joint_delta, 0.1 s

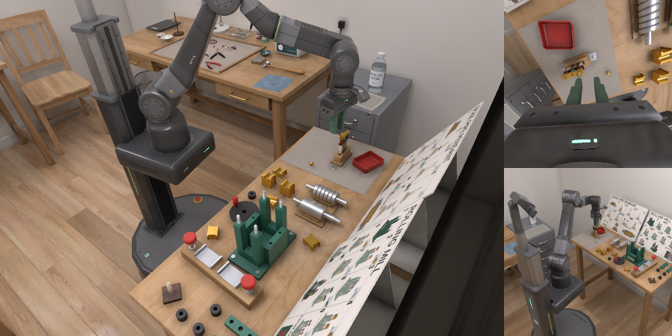R joints -20 46 62 0 72 44, 647 147 141, 0 0 -100, -40 -92 0, 22. Torso joints 413. Base. Camera 900 -751 753, -42 64 -64, 87 49 -7

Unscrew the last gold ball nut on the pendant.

R500499501500499750500 B500500500
